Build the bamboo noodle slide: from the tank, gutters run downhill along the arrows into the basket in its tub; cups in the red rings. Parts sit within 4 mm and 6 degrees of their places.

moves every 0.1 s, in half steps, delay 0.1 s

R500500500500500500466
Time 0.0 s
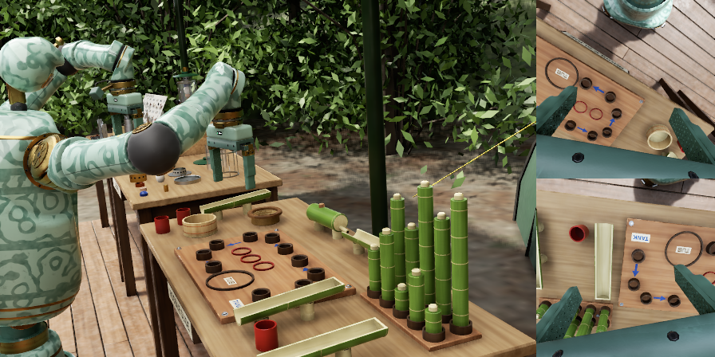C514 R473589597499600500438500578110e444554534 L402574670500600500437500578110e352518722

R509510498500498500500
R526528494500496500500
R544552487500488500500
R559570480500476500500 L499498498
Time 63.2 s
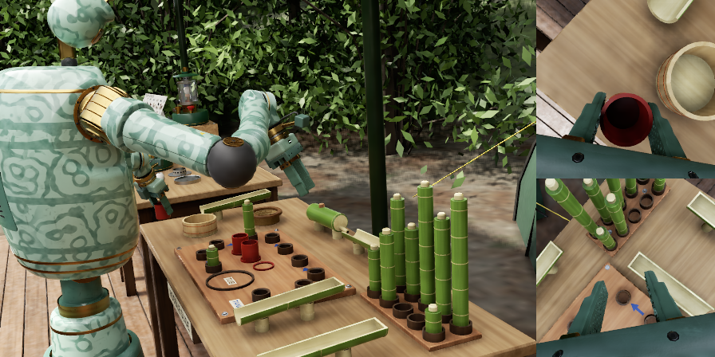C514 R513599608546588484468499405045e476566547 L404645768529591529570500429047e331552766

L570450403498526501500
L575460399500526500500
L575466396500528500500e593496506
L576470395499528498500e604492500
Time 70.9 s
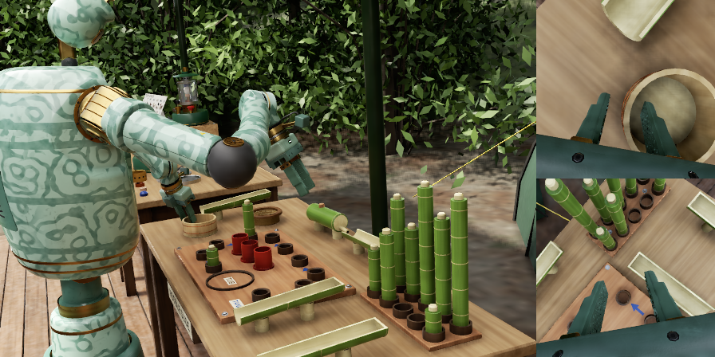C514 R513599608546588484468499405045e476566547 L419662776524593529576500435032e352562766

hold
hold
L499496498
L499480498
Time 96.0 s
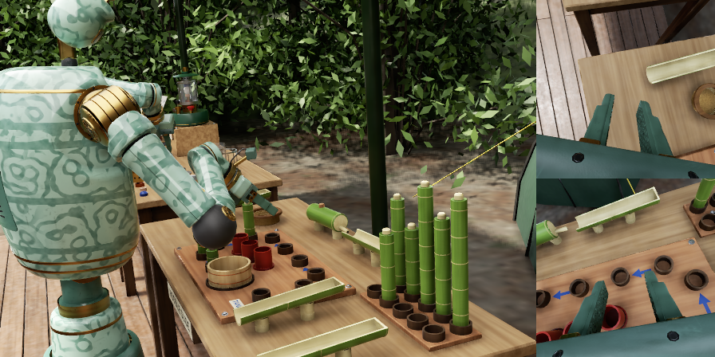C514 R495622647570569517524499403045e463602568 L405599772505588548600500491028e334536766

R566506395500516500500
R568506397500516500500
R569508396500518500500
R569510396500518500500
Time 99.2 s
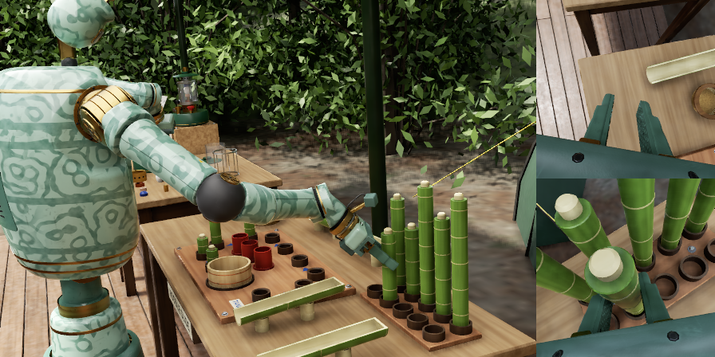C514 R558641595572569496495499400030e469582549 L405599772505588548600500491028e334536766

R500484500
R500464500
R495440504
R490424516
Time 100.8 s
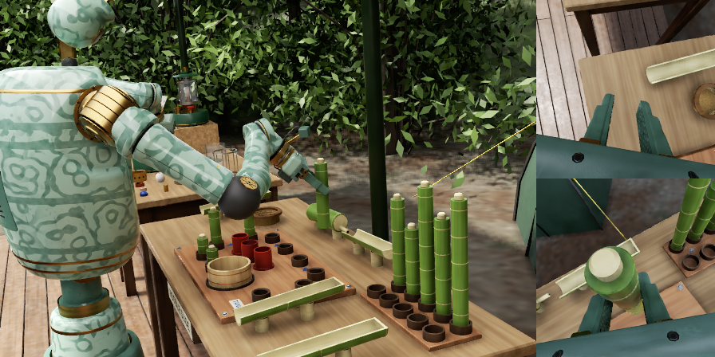C514 R523611656572570502503500400030e475593587 L405599772505588548600500491028e334536766

R435510609500494500500
R436520608
R437534602502496499500
R440548594502496499500
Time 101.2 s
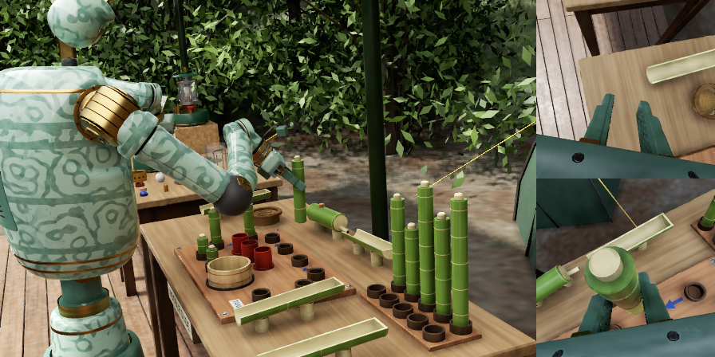C514 R509615679572569504506499400030e468597608 L405599772505588548600500491028e334536766

R452560571
R467566548501496502500
R482560525
R493546511
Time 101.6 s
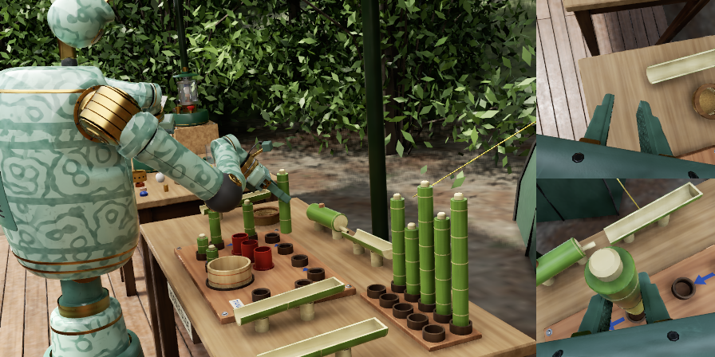C514 R502628691572569505508500400030e464597617 L405599772505588548600500491028e334536766

R498526501
hold
R500500497
hold
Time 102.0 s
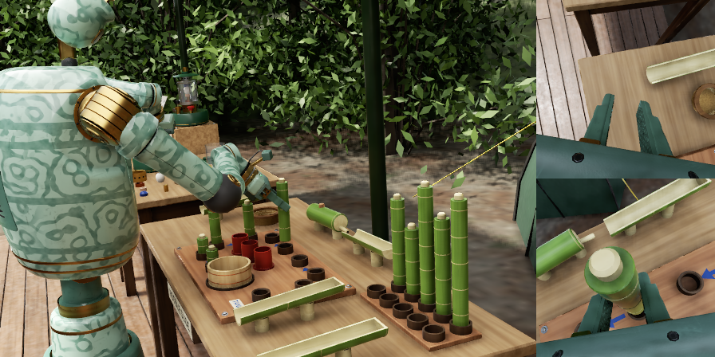C514 R502632692572569506508500400030e463598617 L405599772505588548600500491028e334536766

hold
hold
hold
R500498497
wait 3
R497508500499500498500
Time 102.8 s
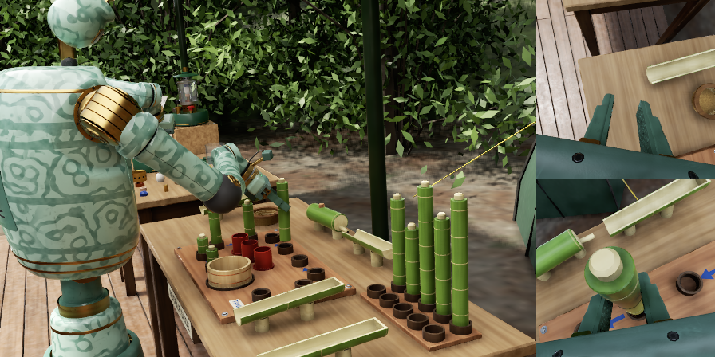C514 R502631691572569506508500400030e463598616 L405599772505588548600500491028e334536766

R493518498497500497500
R494524499
R497526500
R499524498
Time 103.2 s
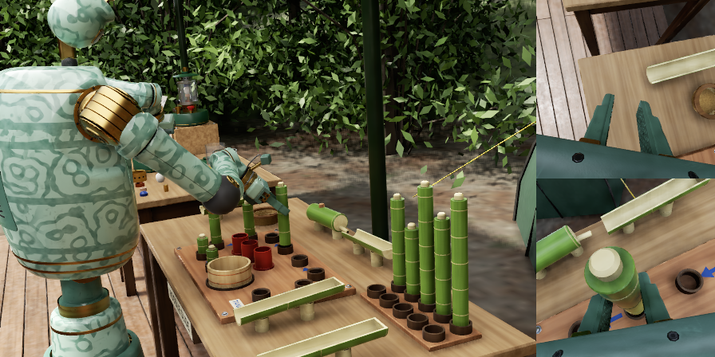C514 R501636691573568505508498400030e462599617 L405599772505588548600500491028e334536766

R499522498
R500518500
R500512500
hold
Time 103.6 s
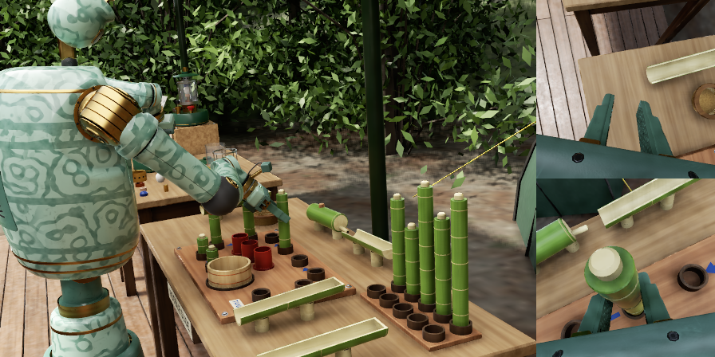C514 R501640691573568505508498400030e462599617 L405599772505588548600500491028e334536766

R499506498
hold
hold
R500506500500500500515
hold
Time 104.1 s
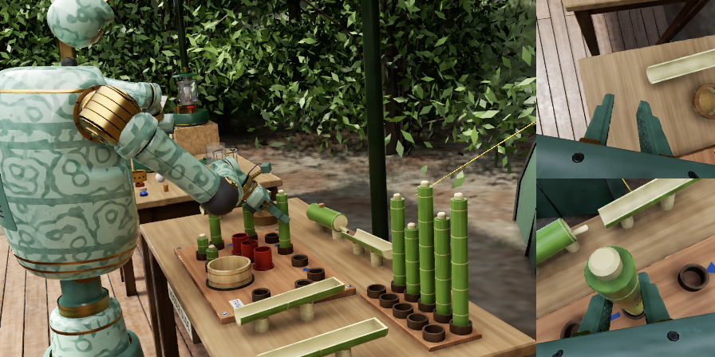C514 R501640691573568505508499400030e462599617 L405599772505588548600500491028e334536766

hold
hold
R487490497
R465480495
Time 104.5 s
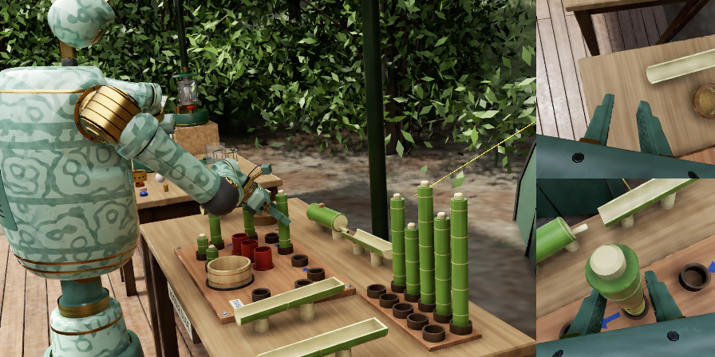C514 R500640691573568505508499400045e461600617 L405599772505588548600500491028e334536766

R442468486
R424456472
R433452444500498500500e470540457
R460454411500496500500e483536426
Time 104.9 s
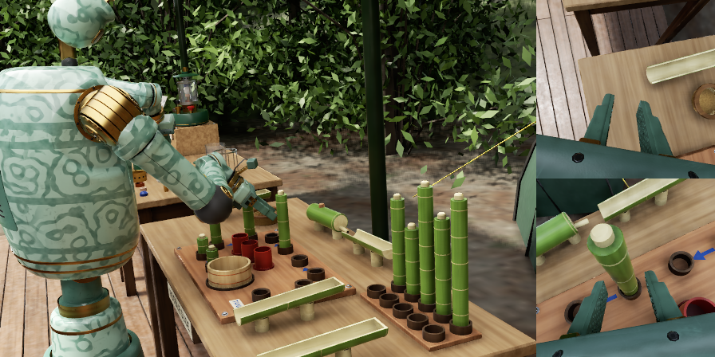C514 R487633687573568506509499400045e455607611 L405599772505588548600500491028e334536766

R495462387500496500500e499526399
R525474380500494500500e522504386
R548482385497494500500e541478377
R561486389497494500500e552454371
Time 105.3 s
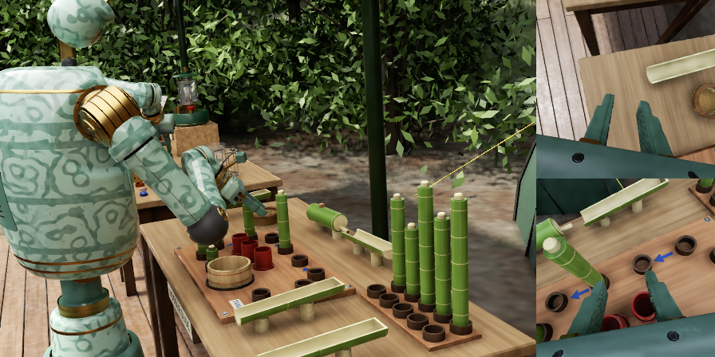C514 R487626664572569510514500401045e460608587 L405599772505588548600500491028e334536766

R571490394500494500500e550436370
R576492398500492500500
R577494399500492500500
R580496402500492500500
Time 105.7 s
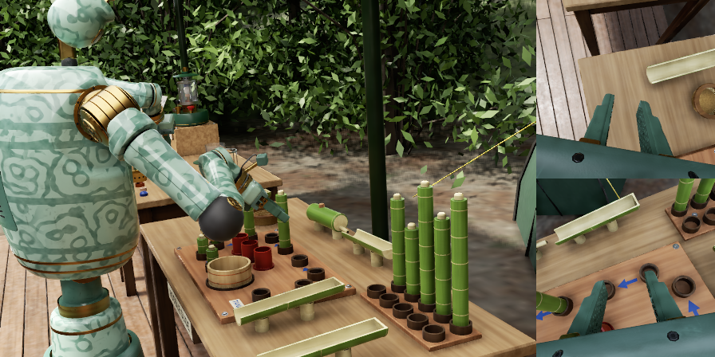C514 R503624641571569514520499402045e469591559 L405599772505588548600500491028e334536766

R581498404500492500500
R580500405500494500500
R581502407500494500500
R584506410500492500500
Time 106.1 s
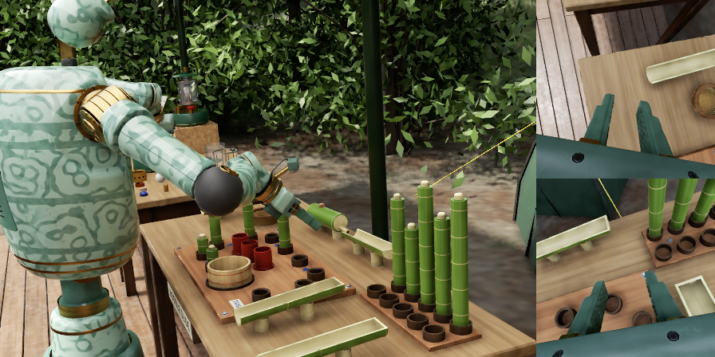C514 R523624617570569518525499403045e468571539 L405599772505588548600500491028e334536766

R586512413501492502500
R588516419501492502500
R593522433500492500500
R595530452502494499500
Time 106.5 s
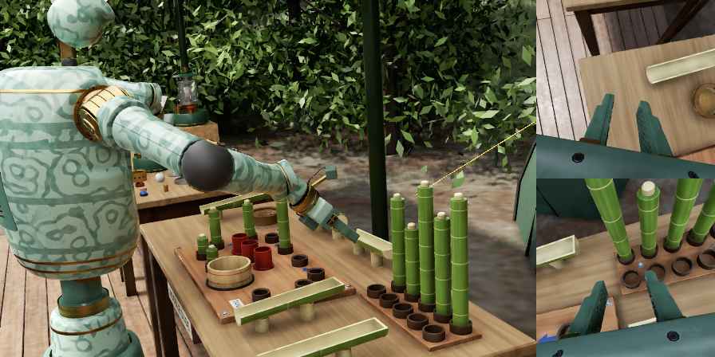C514 R543628599569569522531499405045e466562534 L405599772505588548600500491028e334536766

R586532475503496500500
R567528496
R542520507
R516510507500500500500
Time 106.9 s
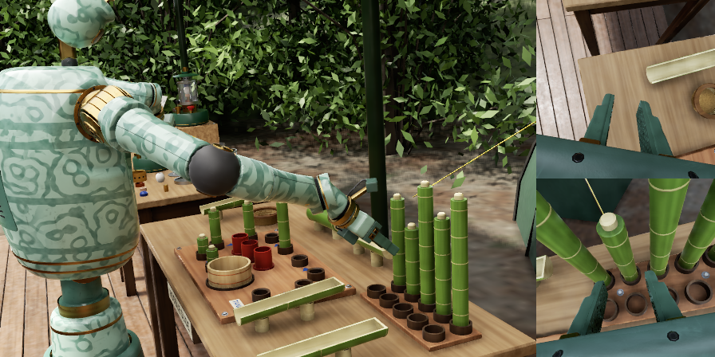C514 R558633596568569524533500406045e470568540 L405599772505588548600500491028e334536766

hold
hold
hold
hold
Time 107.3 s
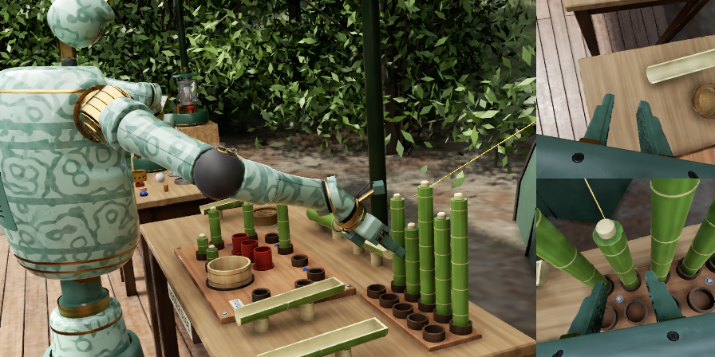C514 R559634596568569524533500406045e470569541 L405599772505588548600500491028e334536766

hold
R497500503
hold
hold
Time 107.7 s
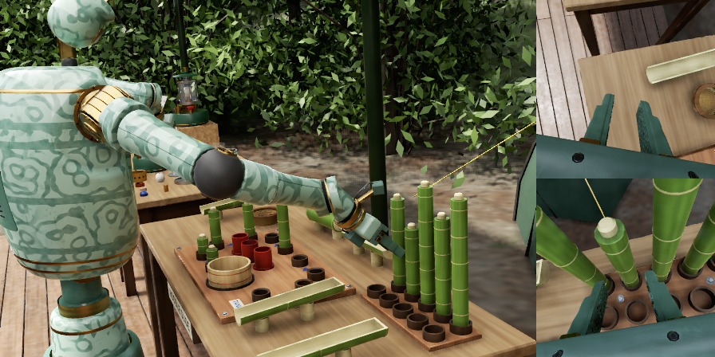C514 R559634597568569524533500406045e470569541 L405599772505588548600500491028e334536766

hold
R520512509
R541526518
R551530520498500501500
R549524519
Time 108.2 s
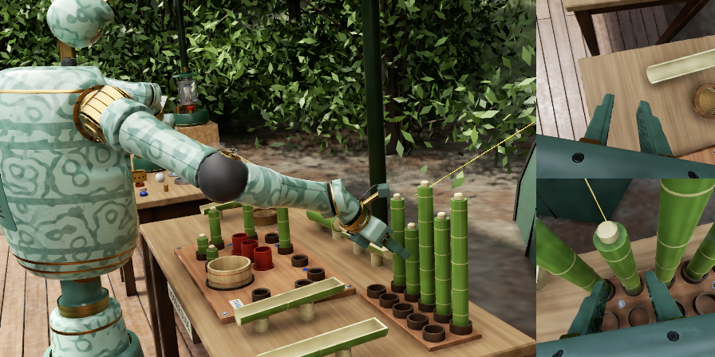C514 R566639600568570524533499406045e474574548 L405599772505588548600500491028e334536766

R541518515499500498500
R527512511500500497460
R514506504500500500460
R504502502500500500469
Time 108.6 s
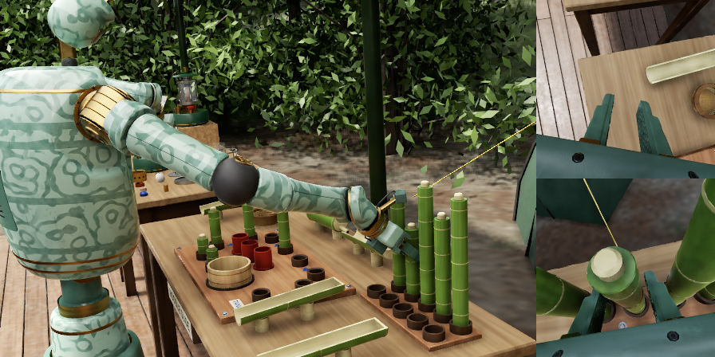C514 R572642602568569523533499406031e477577556 L405599772505588548600500491028e334536766

hold
R500498500
R500484500
R500462500
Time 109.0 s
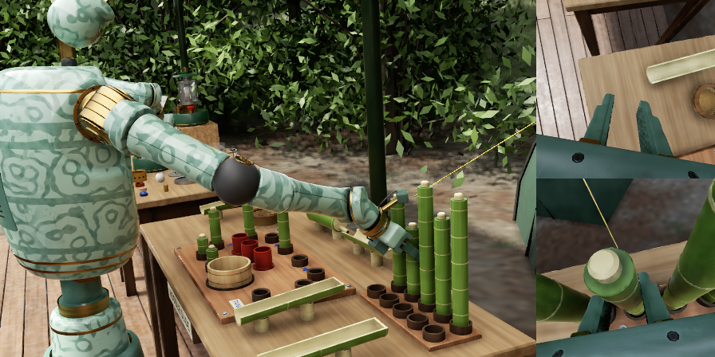C514 R573641602568570523533499406031e477576556 L405599772505588548600500491028e334536766

R499438498
R493422498
R481404495
R464396491
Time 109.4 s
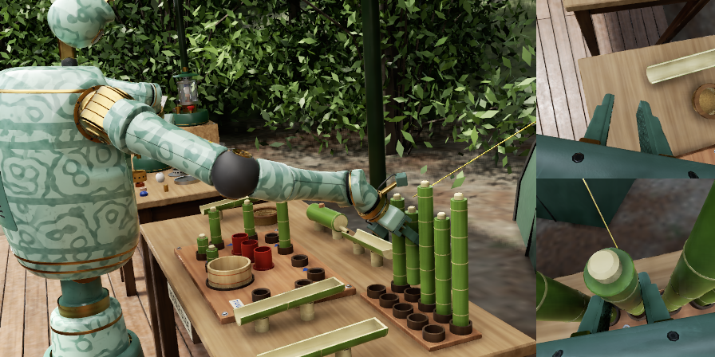C514 R572627602568569523533499406031e476569549 L405599772505588548600500491028e334536766

R438404484
R410422479
R390454477
R379480483
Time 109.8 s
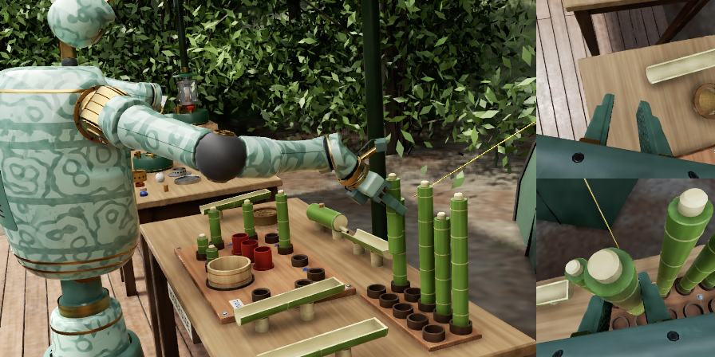C514 R553608598569569523533499406031e468555533 L405599772505588548600500491028e334536766

R378496510
R385504543
R397508570
R409508588
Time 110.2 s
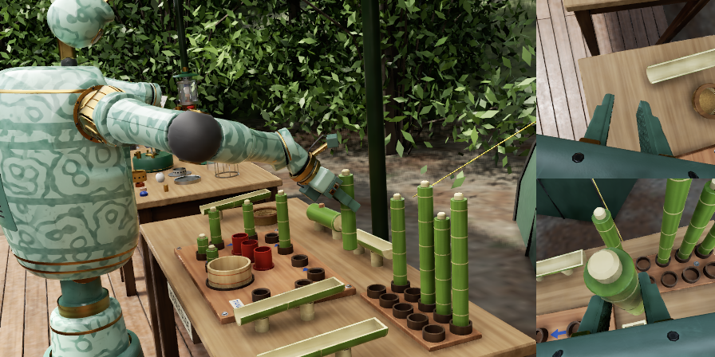C514 R531608603569569523533499406031e464550529 L405599772505588548600500491028e334536766

R421508599
R429508608
R437506612e550588591
R442506615
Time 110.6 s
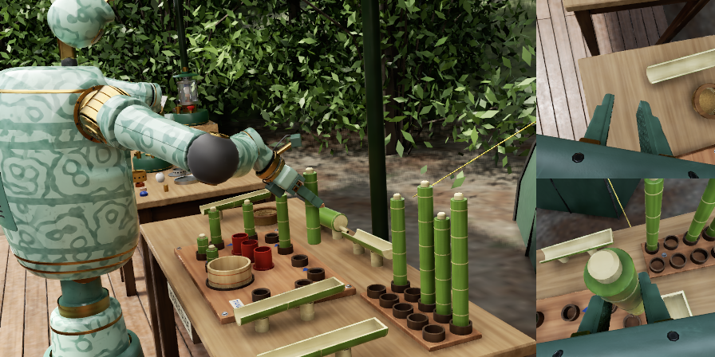C514 R514610625568569523533499406031e473568543 L405599772505588548600500491028e334537766

R447506617
R450506615
R451506616
R454504616
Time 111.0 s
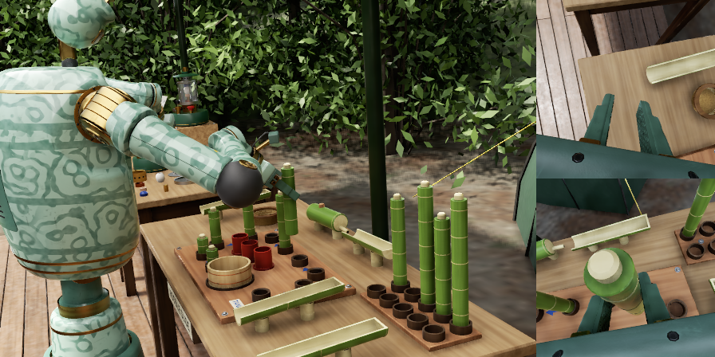C514 R503611651568569523533499406031e479585572 L405599772505588548600500491028e334537766

R455504618
R456504620
R460504621501498502500
R466504622
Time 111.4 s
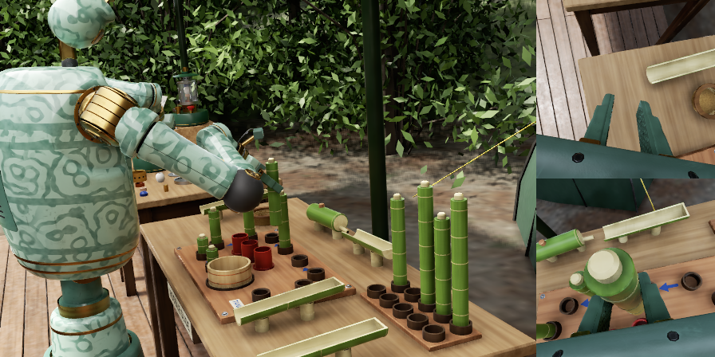C514 R494613677568569523533499406031e475592601 L405599772505588548600500491028e334537766

R476504621
R487504622
R502518621
R513536606
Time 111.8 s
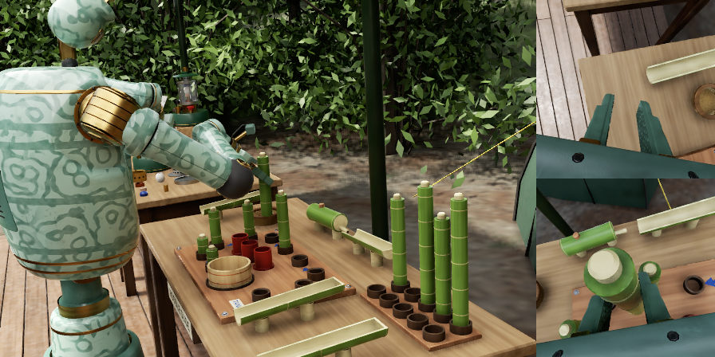C514 R490614704568569523533499406031e468587625 L405599772505588548600500491028e334537766

R513556575
R509570542
R506564516
R504548505
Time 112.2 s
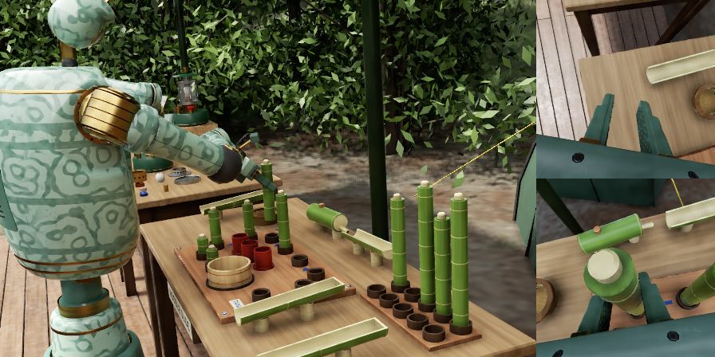C514 R492627718568569523533499406031e463585634 L405599772505588548600500491028e334537766

R502528499
hold
hold
hold
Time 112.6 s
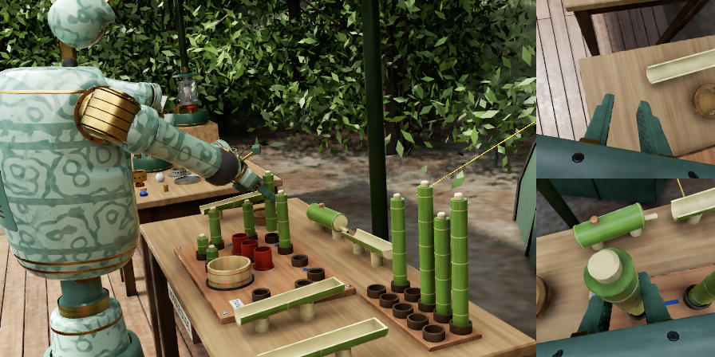C514 R492632719568569524534500406031e462586634 L405599772505588548600500491028e334537766

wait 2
R502498499
hold
R500498497
hold
R499500498500502500500
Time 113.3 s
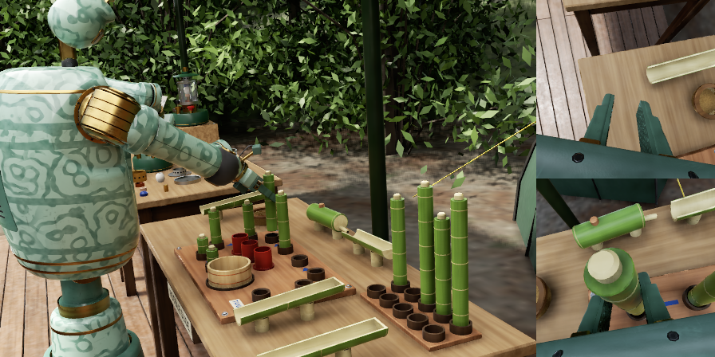C514 R492632718568569524534500406031e462586634 L405599772505588548600500491028e334537766

hold
R499508498502500499500
R497516497
R497522497500500497500
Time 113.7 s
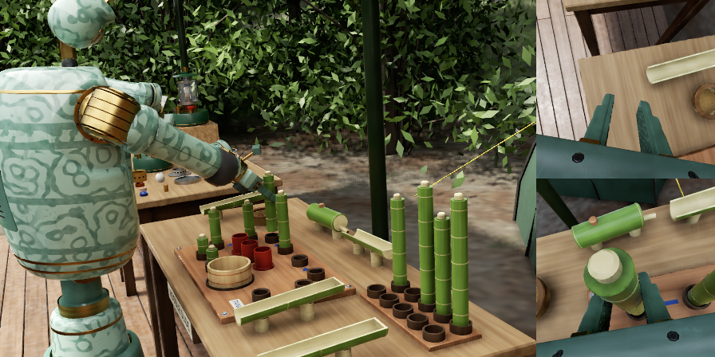C514 R492634718569569524533500406031e462586634 L405599772505588548600500491028e334537766

R499524498
R499524498
R500522497
R499516498
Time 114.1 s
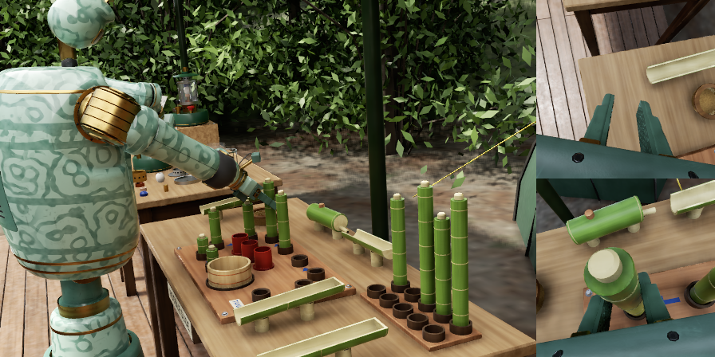C514 R492639718569568524533500406031e460588634 L405599772505588548600500491028e334537766

R500512500
R500506500
hold
hold
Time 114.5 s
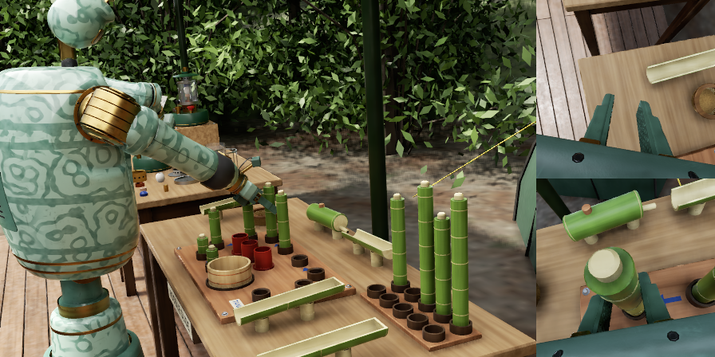C514 R492640718569568524533499406031e460588635 L405599772505588548600500491028e334537766

R502504499501500502514
hold
hold
hold
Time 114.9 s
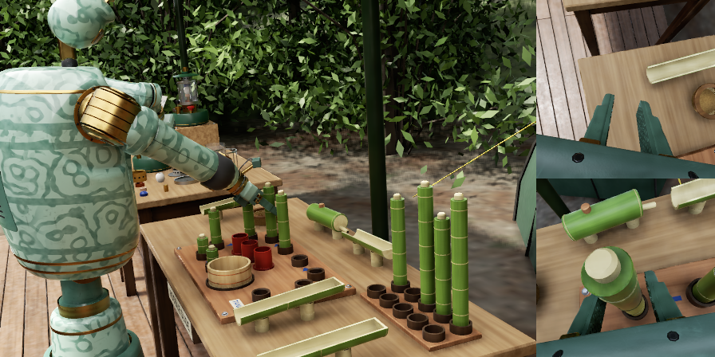C514 R492641718569568524533500406045e460588634 L405599772505588548600500491028e334537766

R496496498
R478486492
R458474480e507508481
R451460457
